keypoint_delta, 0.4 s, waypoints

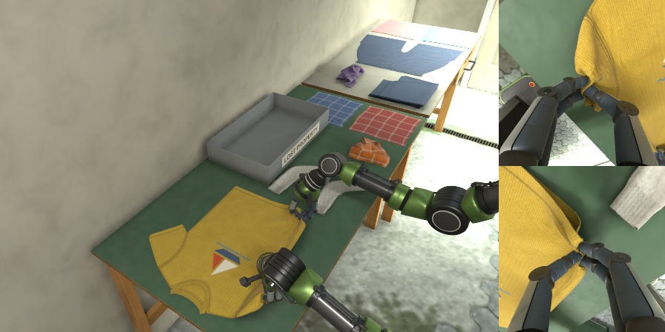R 141 963 926, -6 100 4, 99 5 16, 0, tips 0 -8 145, 12 4 146, -12 3 147. L 15 942 607, -5 100 4, -32 -6 95, 0, tips 0 11 144, 12 0 146, -12 -1 145. Base. Camera 1004, -3 62 78, 100 4 0

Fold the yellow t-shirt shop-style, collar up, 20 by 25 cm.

R515466489482495514482498515t500530481i500478488m500476486 L502441499479494518482499509t500473484i500522486m500520488 B499500500
